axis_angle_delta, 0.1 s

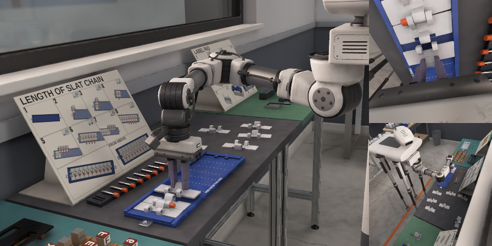R 553 279 34, 0 0 -100, 100 1 0, 20. Base. Camera 39 1139 477, 48 -83 -28, -87 -48 -5

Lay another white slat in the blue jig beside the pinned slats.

position: 0.1 0.0 -0.4; rotation: 0.87 -0.04 0.49 0.1; gripper: 0.9
base: 0.0 0.0 0.0
